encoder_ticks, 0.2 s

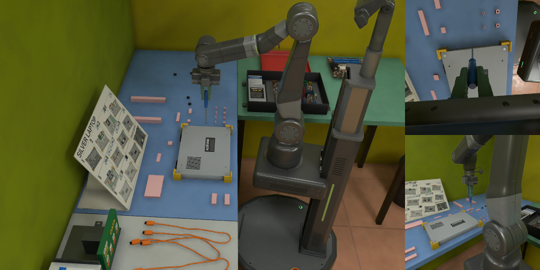R joints -5 9 99 0 72 -93, 408 -33 185, 0 0 -100, -99 -15 0, 13. Torso joints 373. Base. Camera 95 1314 1151, 18 -74 -65, -97 -24 0
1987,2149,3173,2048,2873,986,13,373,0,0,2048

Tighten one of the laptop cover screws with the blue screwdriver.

1984,2210,3085,2056,2926,1083,4,373,0,0,2048
